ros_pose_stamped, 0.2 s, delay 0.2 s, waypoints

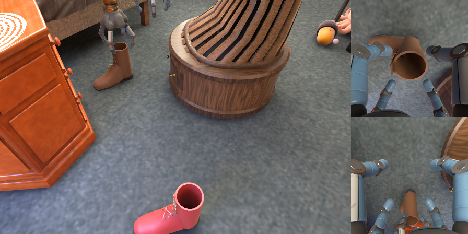R 354 -325 311, 0 0 -100, 0 100 0, 124, tips 0 -72 179, 72 0 179, 0 72 179, -72 0 179. L 553 -116 224, 0 0 -100, -33 -94 0, 106, tips 0 63 179, 63 0 179, 0 -63 179, -63 0 179. Camera 400 989 867, -9 -65 -75, -99 13 1
right_pose: {position: {x: 0.3538, y: -0.3250, z: 0.3107}, orientation: {x: 0.000, y: -1.000, z: 0.000, w: 0.001}}
right_gripper: {position: 0.1242}
right_thumb: {thumb_x: 0.0000, thumb_y: -0.0722, thumb_z: 0.1791}
right_index: {index_x: 0.0716, index_y: 0.0000, index_z: 0.1788}
right_middle: {middle_x: 0.0000, middle_y: 0.0716, middle_z: 0.1788}
right_ring: {ring_x: -0.0716, ring_y: 0.0000, ring_z: 0.1788}
left_pose: {position: {x: 0.5534, y: -0.1164, z: 0.2241}, orientation: {x: -0.986, y: 0.167, z: 0.000, w: 0.002}}
left_gripper: {position: 0.1065}
left_thumb: {thumb_x: 0.0000, thumb_y: 0.0627, thumb_z: 0.1790}
left_index: {index_x: 0.0630, index_y: 0.0000, index_z: 0.1787}
left_middle: {middle_x: 0.0003, middle_y: -0.0634, middle_z: 0.1785}
left_ring: {ring_x: -0.0634, ring_y: 0.0003, ring_z: 0.1792}

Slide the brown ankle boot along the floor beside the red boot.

right_pose: {position: {x: 0.3545, y: -0.3248, z: 0.3105}, orientation: {x: 0.000, y: -1.000, z: 0.000, w: 0.000}}
right_gripper: {position: 0.1248}
right_thumb: {thumb_x: 0.0000, thumb_y: -0.0723, thumb_z: 0.1793}
right_index: {index_x: 0.0720, index_y: 0.0000, index_z: 0.1788}
right_middle: {middle_x: 0.0000, middle_y: 0.0720, middle_z: 0.1788}
right_ring: {ring_x: -0.0720, ring_y: 0.0000, ring_z: 0.1788}
left_pose: {position: {x: 0.5514, y: -0.1163, z: 0.1681}, orientation: {x: -0.986, y: 0.168, z: -0.001, w: -0.001}}
left_gripper: {position: 0.0887}
left_thumb: {thumb_x: 0.0000, thumb_y: 0.0524, thumb_z: 0.1781}
left_index: {index_x: 0.0497, index_y: 0.0000, index_z: 0.1778}
left_middle: {middle_x: 0.0003, middle_y: -0.0502, middle_z: 0.1776}
left_ring: {ring_x: -0.0498, ring_y: 0.0003, ring_z: 0.1775}
